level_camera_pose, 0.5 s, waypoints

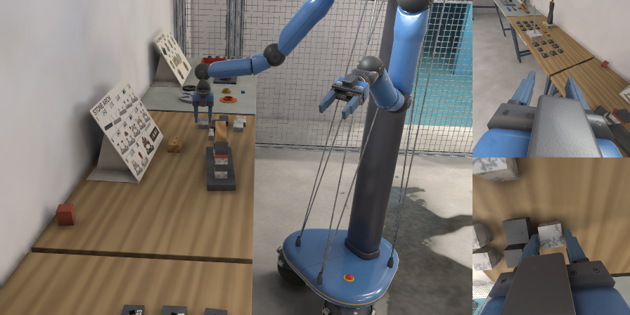R -129 758 1984, 0 100 0, -100 0 -3, 51. L 289 430 1231, -60 37 -71, -77 0 64, 62. Base. Camera 796, 1 43 90, 100 -3 0
R468689746500600500400500497051 L572607558440537429423500564062 B500500500

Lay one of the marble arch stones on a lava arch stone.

R468692746500600500400500497035
